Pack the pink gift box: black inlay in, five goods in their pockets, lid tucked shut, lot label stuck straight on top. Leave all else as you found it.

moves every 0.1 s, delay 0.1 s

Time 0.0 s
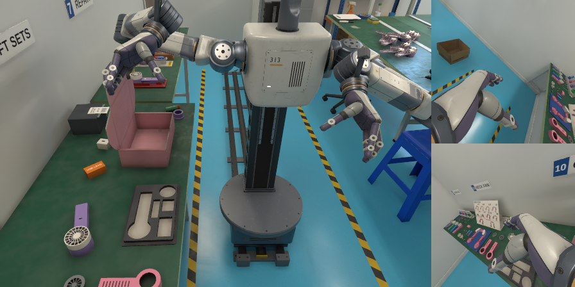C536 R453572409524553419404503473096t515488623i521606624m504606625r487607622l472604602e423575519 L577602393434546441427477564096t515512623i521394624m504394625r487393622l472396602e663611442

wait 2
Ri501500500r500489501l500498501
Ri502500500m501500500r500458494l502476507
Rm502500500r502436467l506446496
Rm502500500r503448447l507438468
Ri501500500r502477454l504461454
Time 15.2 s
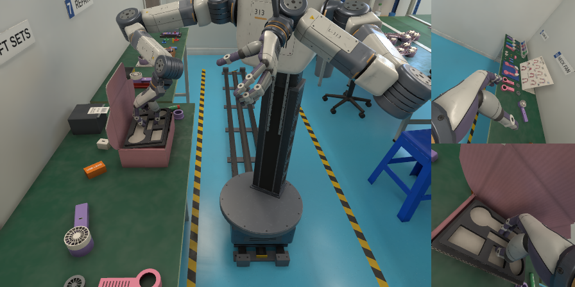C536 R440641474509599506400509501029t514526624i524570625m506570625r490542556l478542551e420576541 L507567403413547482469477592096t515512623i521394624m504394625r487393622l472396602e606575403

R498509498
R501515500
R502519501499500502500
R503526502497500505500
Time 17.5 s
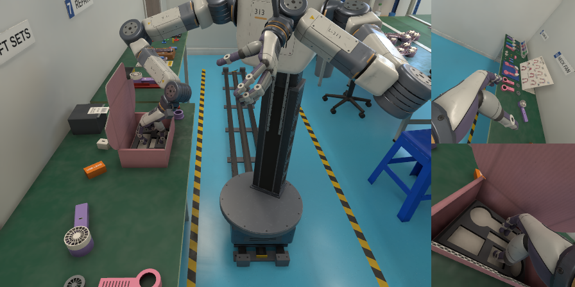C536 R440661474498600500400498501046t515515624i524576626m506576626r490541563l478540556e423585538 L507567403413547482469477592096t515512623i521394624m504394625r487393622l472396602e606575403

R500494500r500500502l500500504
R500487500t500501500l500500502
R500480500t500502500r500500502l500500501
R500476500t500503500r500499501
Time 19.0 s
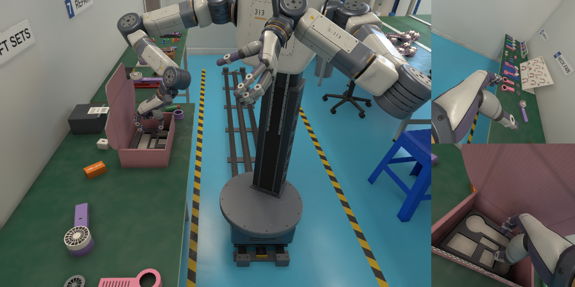C536 R440649474498600500400498501045t515516625i523579626m506574624r490540566l479539559e421580539 L507567403413547482469477592096t515512623i521394624m504394625r487393622l472396602e606576403

Rt501477497i494520497m501478456
Ri495511497m501490473
Ri497505498
Rt500498500m500500496
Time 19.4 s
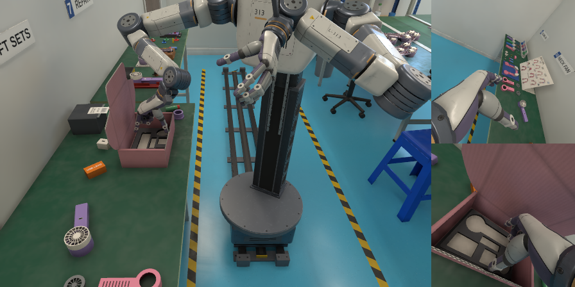C536 R440649474498600500400498501068t515490623i517603625m506543579r490540566l479539559e421580539 L507567403413547482469477592096t515512623i521394624m504394625r487393622l472396602e606576403

Rm500501496
hold
hold
hold
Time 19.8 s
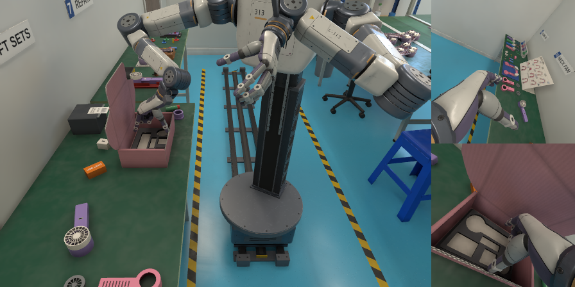C536 R440649474498600500400498501071t515488623i515605624m506544574r490540566l479539559e421580539 L507567403413547482469477592096t515512623i521394624m504394625r487393622l472396602e606576403

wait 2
R501494495501496500500t500514501i500491501
R502487489501491500500t500516501i500488501
R502480482502486500500t500515501i500487501
R503475479502483501500t500512500i500488500
R503472477502481501500t500507500i500489500
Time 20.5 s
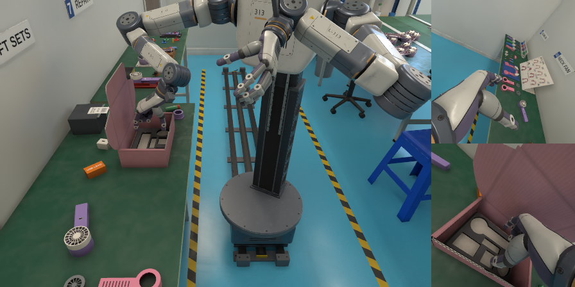C536 R440644470498600501401498490050t515503624i515593625m506544574r490540566l479539559e421578538 L507567403413547482469477592096t515512623i521394624m504394625r487393622l472396602e606576403

R502472477502480501500t500506500i500495500
R501472477502481500500t499500500
R500471477502481500500t500505500i500496500m500500499
R499470476502481500500t500502500i500497500m500499500e497483498
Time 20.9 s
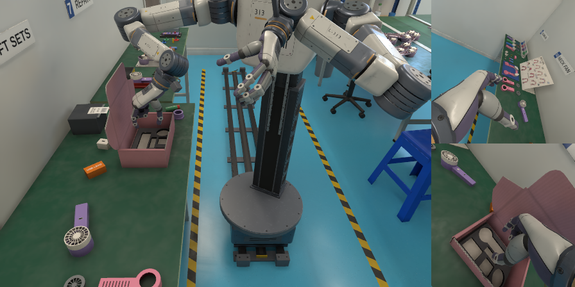C536 R441633460496600504407498463039t515510624i515584625m506544574r490540566l479539559e420573536 L507567403413546482468477592096t515512623i521394624m504394625r487393622l472396602e606576403

R498471477501481500500t500504500i500495500e498484499
R497471477501480501500t500499500i500499500m500500501e498484500
R496471478501480501500t500499500i500501500
R494470477501480500500t500499500
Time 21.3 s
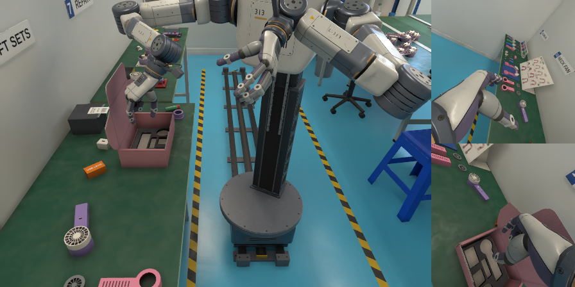C536 R440621451494600505421498439033t515513624i515580625m506543574r490540566l479539559e419567535 L507567403413546482469477592096t515512623i521394624m504394625r487393622l472396602e606575403

R493470478501481500500
R492471478501481500500
R491471479501480500500
R488471479501480500500
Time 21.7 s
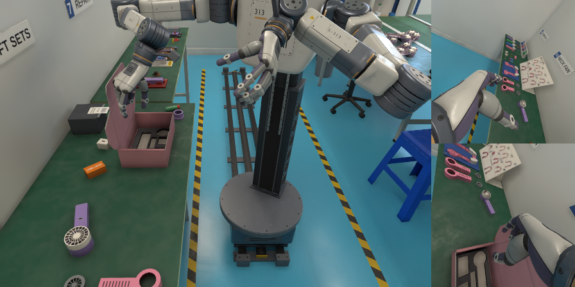C536 R438609441492600505440500420035t515512624i515582625m506544575r490540566l479539559e419562534 L507567403413547482469477592096t515512623i521394624m504394625r487393622l472396602e606575403

R485472481501481501500
R483472482500481501500
R480474483500480501500
R476476486500480500500e501490497
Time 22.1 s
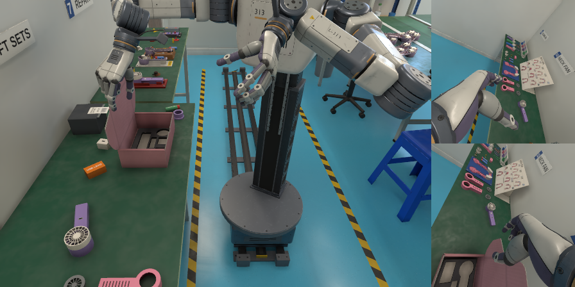C536 R432597433491599504465501406035t515512624i515582625m506544575r490540566l479539559e419558533 L507567403413547482468477592096t515512623i521394624m504394625r487393622l472396602e606575403

R473481489501480500500
R470487495501480501500
R468495501500480501500
R467506508500481501500
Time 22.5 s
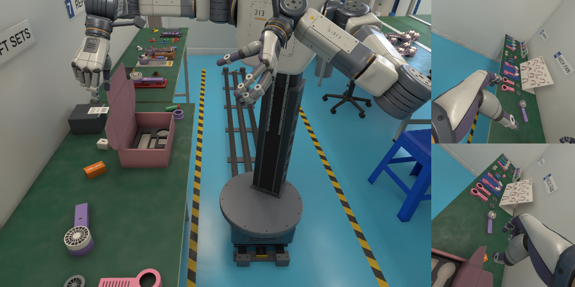C536 R421588428489599502493502400035t515512624i515582625m506544575r490540566l479539559e419555532 L507567403413547482468477592096t515512623i521394624m504394625r487393622l472396602e606576403

R470514513500481501500
R474521517500480501500
R478524520500480501500
R482527521500480501500
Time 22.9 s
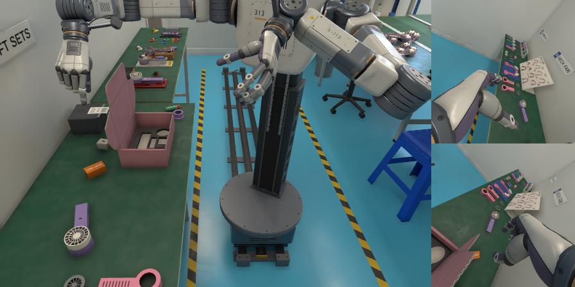C536 R409593433488599499521502402035t515512624i515582625m506544575r490540566l479539559e419559536 L507567403413547482469477592096t515512623i521394624m504394625r487393622l472396602e606576403

R484529522500480501500
R487530522500480501500
R488531523501481502500e500508507
R490532522500481502500e500507506
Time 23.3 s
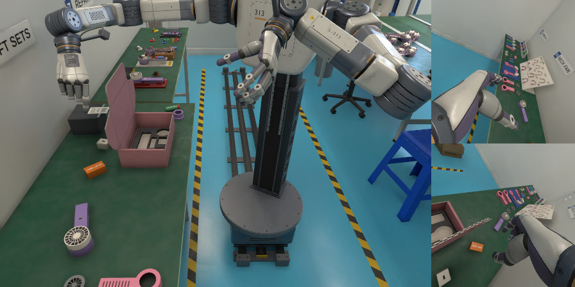C536 R402605442488599496547502412035t515512624i515582625m506544575r490540566l479539559e419564540 L507567403413547482469477592096t515512623i521394624m504394625r487393622l472396602e606576403

R491532523500480501500
R492534524500480501500
R493533523500480502500
R494534523500480502500
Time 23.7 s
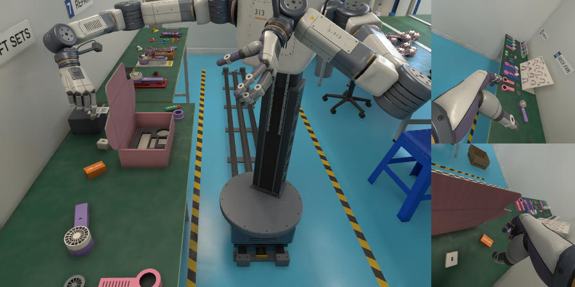C536 R398618451488599492569503428035t515512624i515582625m506544575r490540566l479539559e419568543 L507567403413547482469477592096t515512623i521394624m504394625r487393622l472396602e606576403

R495533523500480502500
R496534523500480502500
R497534523500481502500
R497534522500481502500
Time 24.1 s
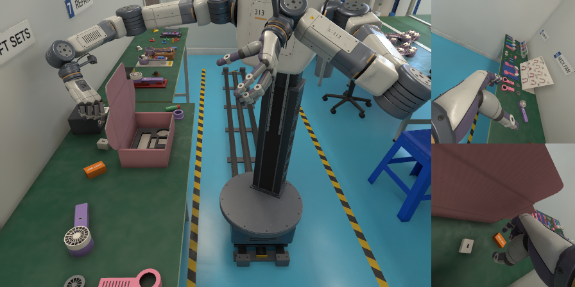C536 R396632461487599489587505450035t515512624i515582625m506544575r490540566l479539559e420573544 L507567403413547482469477592096t515512623i521394624m504394625r487393622l472396602e606576403

R497533522500482502500e501507497
R498527518501485502500
R499519513500489502500
R500510506500494501500
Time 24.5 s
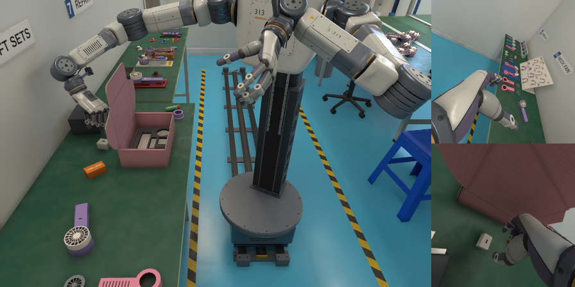C536 R395645469488598486596508473035t515512624i515582625m506544575r490540566l479539559e420576543 L507566403413547482469477592096t515512623i521394624m504394625r487393622l472396602e606575403

hold
R500500500
hold
hold
R500509500
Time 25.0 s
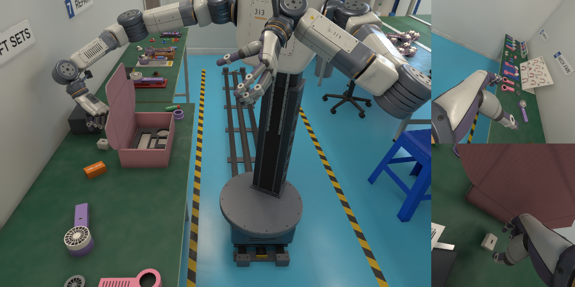C536 R395648471488598485597509478035t515512624i515582625m506544575r490540566l479539559e421577543 L507567403413547482469477592096t515512623i521394624m504394625r487393622l472396602e606575403

R500517500
R500523499
R499523499
R500520500
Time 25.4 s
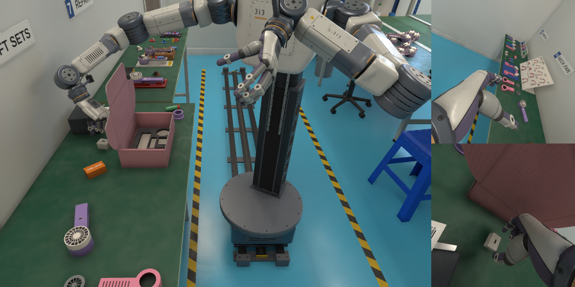C536 R395652471488598485597509478035t515512624i515582625m506544575r490540566l479539559e421579541 L507567403413547482469477592096t515512623i521394624m504394625r487393622l472396602e606575403

R500516501
R500509500
hold
R500500500
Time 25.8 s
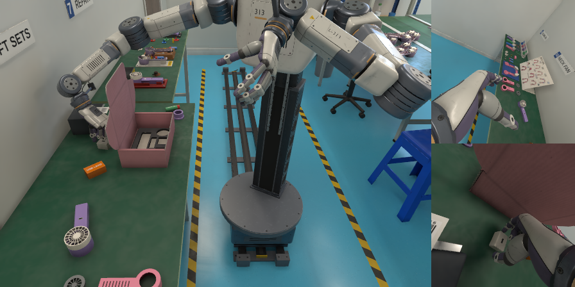C536 R395660471488598485597509478035t515512624i515582625m506544575r490540566l479539559e422583539 L507567403413547482468477592096t515512623i521394624m504394625r487393622l472396602e606575403

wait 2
Rt500505500i500495500
hold
Rt500505500i500495500
Rt500504500i500495500
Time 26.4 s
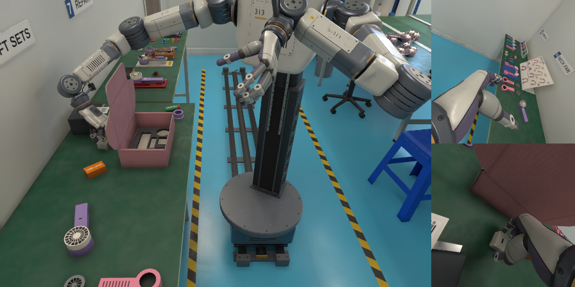C536 R395660471488598485597509478031t515515625i515578626m506544575r490540566l479539559e422583539 L507567403413547482469477592096t515512623i521394624m504394625r487393622l472396602e606575403

Rt500504500i500495500
Rt500504500i500495500
Rt500504500i500498500
Rt500503499i500496499m500500499
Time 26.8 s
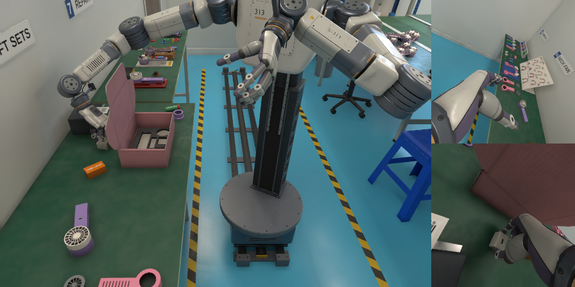C536 R395660471488598485597509478025t515519625i515574626m506544575r490540566l479539559e422583539 L507567403413547482469477592096t515512623i521394624m504394625r487393622l472396602e606575403

Rt500507498i500492498m500500497r500501498l500501498
Rt501511498i501488498r500500497l501500497
R500496500m500500497l501501497
R500489500t501512498i501489498m500500497r500500497l501501497
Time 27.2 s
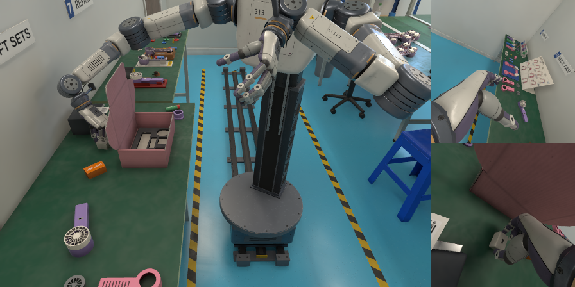C536 R395660471488598485597509478023t515520624i515572625m506544572r490540564l479539557e422583539 L507567403413547482469477592096t515512623i521394624m504394625r487393622l472396602e606575403

R500479506500502500500m500500497r500500497
R500469518499506500500i501488498m500500497l500500498
R500463530498511500500m500500497r500500497l500500498
R500460539498515499500
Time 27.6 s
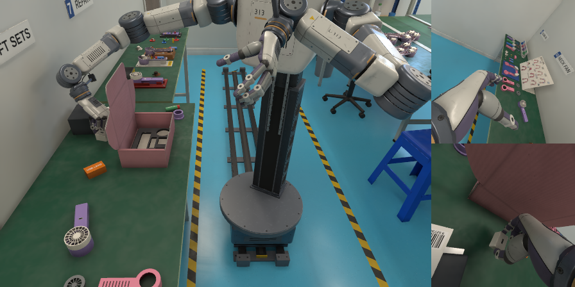C536 R395652474487598485596509475023t515520624i515573625m506544569r490540561l479540555e421579546 L507567403413547482469477592096t515512623i521394624m504394625r487393622l472396602e606575403

R501461542498516499500t500511498m500500497r500501497l500501498
R502460542498517499500
R504459540499517499500m500500497r500501498l500501498
R505458538499516499500
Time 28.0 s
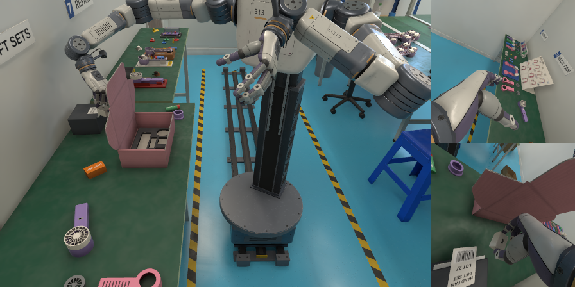C536 R395634492484598486587507451023t515520624i515572626m506544565r490541558l478541552e424567569 L507567403413546482469477592096t515512623i521394624m504394625r487393622l472396602e606575403

R507457537499516499500
R510456536499516499500m500501499r499501499e527474545
R514455533499515499500e529477540
R518455530499515499500e533478539
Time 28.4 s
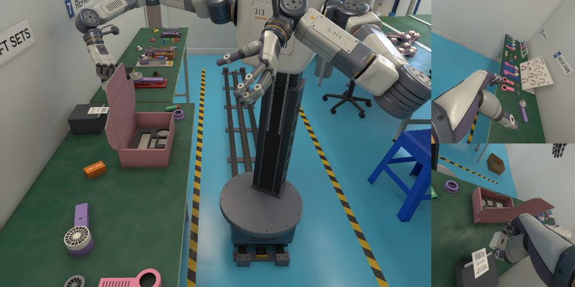C536 R398618506482598488575506434023t515520624i515572626m506544563r490541557l478541551e433554588 L507567403413546482469477592096t515512623i521394624m504394625r487393622l472396602e606575403

R525456524499515499500
R532458516499515499500
R540467503500515499500
R546481488500515498500
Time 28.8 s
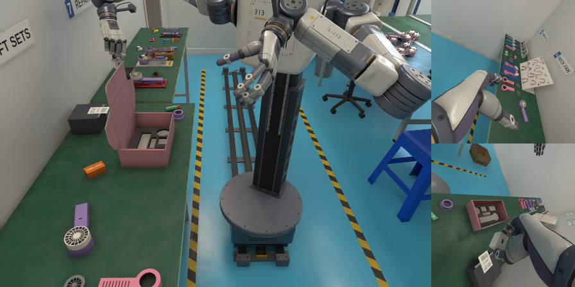C536 R410598516480598491557504418023t515520624i515572626m506545563r490542556l478541551e447545603 L507567403413546482469477592096t515512623i521394624m504394625r487393622l472396602e606576403

R547498476500514498500
R542513469501514499500
R536525465501514499500
R532532464501514499500
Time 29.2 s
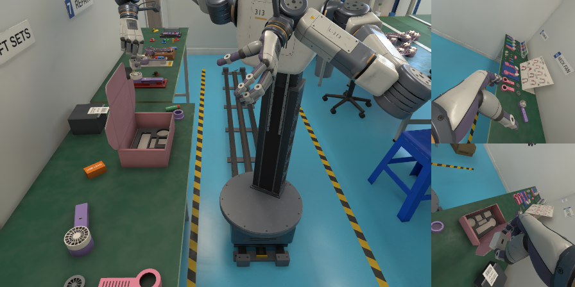C536 R428599507480598497539505408023t515520624i515572626m506545563r490542556l478541551e452539606 L507567403413546482468477592096t515512623i521394624m504394625r487393622l472396602e606576403

R528537465500514499500
R525540466500513499500
R522542467501512499500
R519544467501513499500
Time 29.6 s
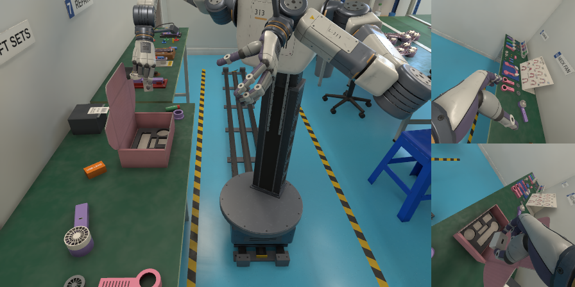C536 R440614493481598502522506403023t515520624i515572626m506545563r490542556l478541551e441540595 L507567403413547482468477592096t515512623i521394624m504394625r487393622l472396602e606576403

R516546468501513500500
R514546470501512500500
R512542475501511500500
R509533481501509501500
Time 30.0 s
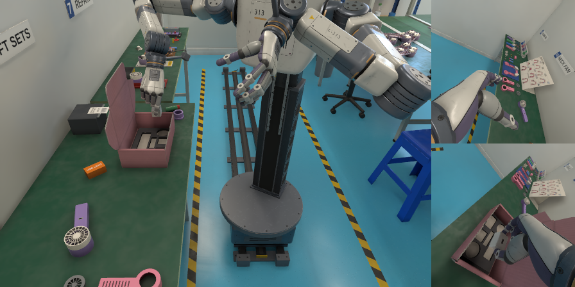C536 R447633480483598507505508400023t515520624i515572626m506545563r490542556l478541551e427561579 L507567403413547482468477592096t515512623i521394624m504394625r487393622l472396602e606576403

R506521488e495522481
R503509495500502500500e498507491
hold
hold
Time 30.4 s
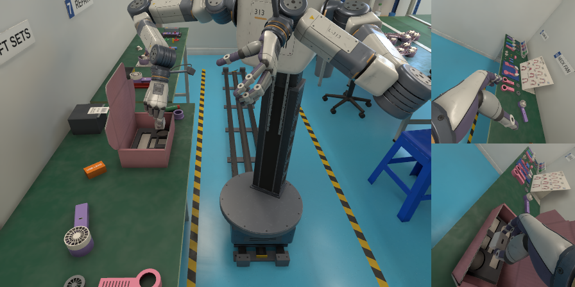C536 R449641476483598509498508400023t515520624i515572626m506545563r490542556l478541551e425572570 L507567403413547482469477592096t515512623i521394624m504394625r487393622l472396602e606575403

hold
hold
hold
R500510499499501501500
R500521498
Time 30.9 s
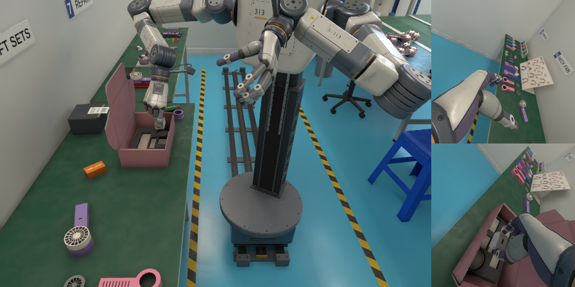C536 R449641476483598508498508400023t515520624i515572626m506545563r490542556l478541551e425572570 L507567403413547482469477592096t515512623i521394624m504394625r487393622l472396602e606575403

R501529498
R500530498
R500524500
R500516500
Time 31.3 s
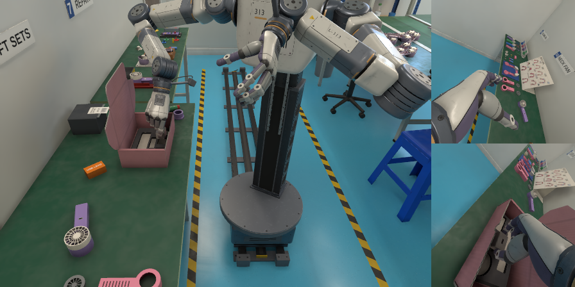C536 R449652475483598508497508400023t515520624i515572626m506545563r490542556l478541551e425577568 L507567403413547482468477592096t515512623i521394624m504394625r487393622l472396602e606575403

R500510500
R501509500
R500509500
R500508500
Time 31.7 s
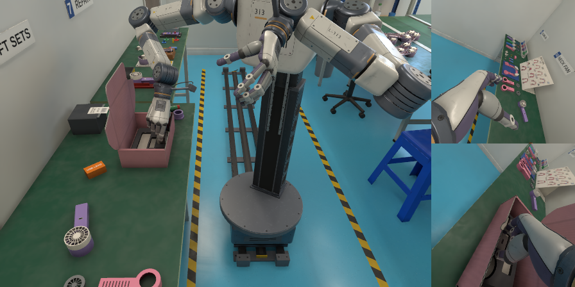C536 R449657475482598508497507400023t515520624i515572626m506545563r490542556l478541551e426580567 L507567403413547482469477592096t515512623i521394624m504394625r487393622l472396602e606575403

R500505500
hold
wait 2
Lr500502500
Li501500500m501500500r500520501l501508504
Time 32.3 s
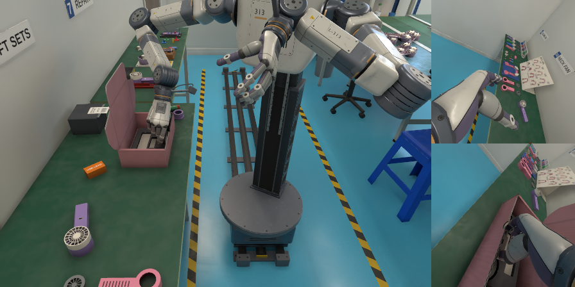C536 R449658475482598508497507400023t515520624i515572626m506545563r490542556l478541551e426581567 L507567403413547482469477592096t515512623i521394624m504394625r487393622l472396602e606575403

Li502500500r501552487l503537506
Lm502500500r502563457l507561486
Li502500500r502543447l506555457
Lr502516459l505528452
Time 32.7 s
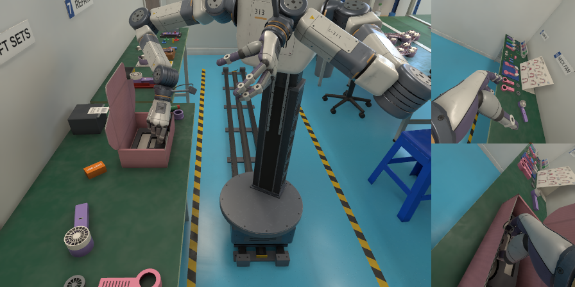C536 R449658475482598508497507400023t515520624i515572626m506545563r490542556l478541551e426581567 L507567403413547482469477592096t515512623i523394624m506394625r489455596l475447601e606575403

Lr501502486l501504471
Lr500500498l500499491
Rt500508499i501491498r500501499 Lr500500498l500500498
Rt500503500i500497500r500501500 Lr500499496l500500498
Rt500499500i500501500r500499500 Ll500500499
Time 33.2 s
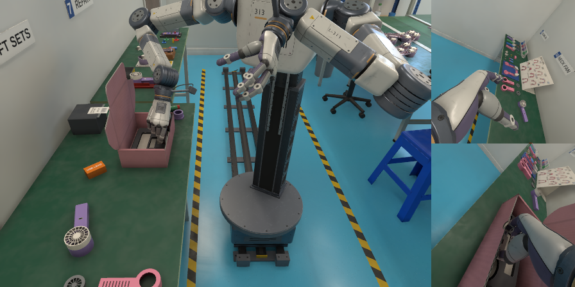C536 R449658475482598508497507400023t515520624i515572626m506545563r490542556l478541551e426581567 L507567403413547482469477592096t515512623i524395624m506394625r490460570l479461561e606575403

Rt500497500i500503500r500499500
Rt500495500i500505500
hold
Rt500498500i500503500m500499503r500499502l500499501
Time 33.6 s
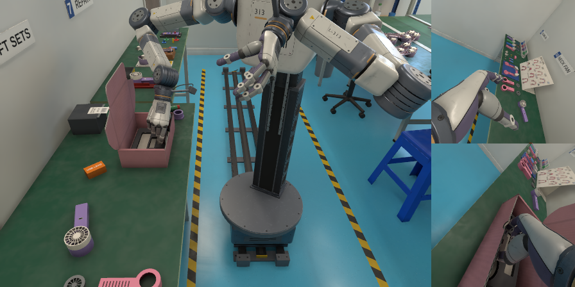C536 R449658475482598508497507400029t515516624i515576626m506545563r490541556l478541551e426581567 L507567403413547482469477592096t515512623i524395624m506394625r490460566l479461560e606575403

Rm500499507r500499506l500499503
Rm500498507l501497504
Rm500500506l501499505
R500499500m500500505r500500502
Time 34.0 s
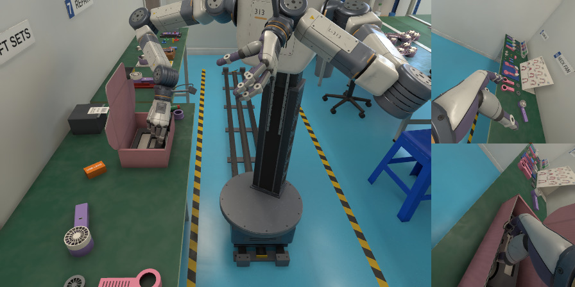C536 R449658475482598508497507400031t515515624i515578626m506543570r490540562l478539555e426581567 L507567403413547482469477592096t515512623i524395624m506394625r490460566l479461560e606575403

R500492500r500500502l500500503
R500482500r500500502
R500469500r500500502l500500502
R501460499499499500500r500500502
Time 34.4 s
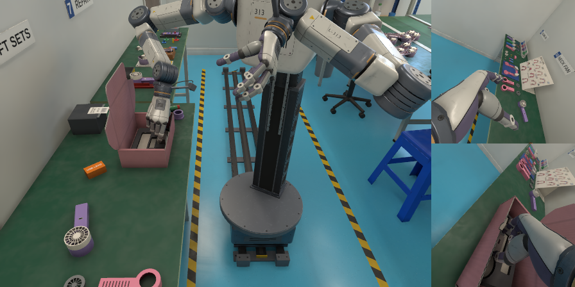C536 R449654475482598508497507400031t515515624i515578626m506543574r490540564l478539558e425579568 L507567403413547482469477592096t515512623i524395624m506394625r490460566l479461560e606575403

R505458495498494500500r500500502
R510462491496488500500
R513467488495484501500
R514470486494482501500
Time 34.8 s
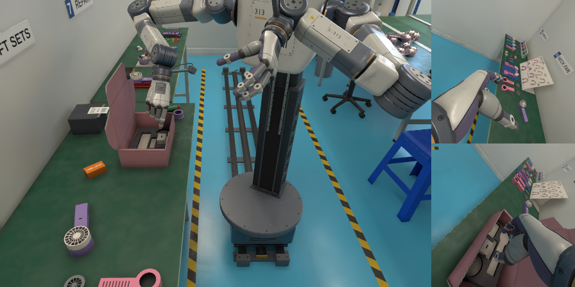C536 R451637472481598502508503400031t515515624i515578626m506543574r490540566l478539559e425573570 L507567403413546482469477592096t515512623i524395624m506394625r490460566l479461560e606575403

R514472485494482501500
R514472484494482501500
R515473483495482501500
R516475483495482501500
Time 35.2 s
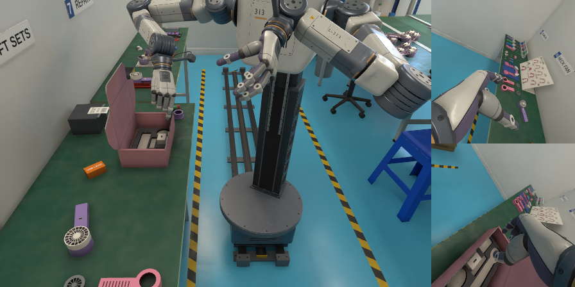C536 R457627467480598490531497405031t515515624i515578626m506543574r490540566l478539559e424571569 L507567403413547482468477592096t515512623i524395624m506394625r490460566l479461560e606575403

R516477483494482501500
R516478482494482501500
R517480481494482500500
R517483481495483500500
